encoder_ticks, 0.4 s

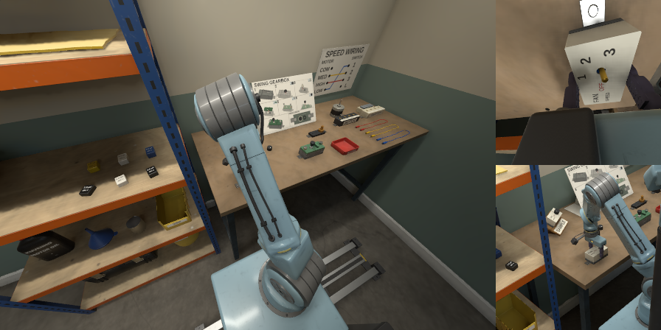R joints -23 30 -40 120 18 47 41, 477 -58 33, -1 0 -100, -100 0 1, 56. Torso joints 465. Camera 13 151 595, 64 -29 -71, -42 -91 0
1787,2393,1593,3415,2252,2583,2509,56,465

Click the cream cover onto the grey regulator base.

1798,2408,1607,3420,2275,2561,2502,45,465
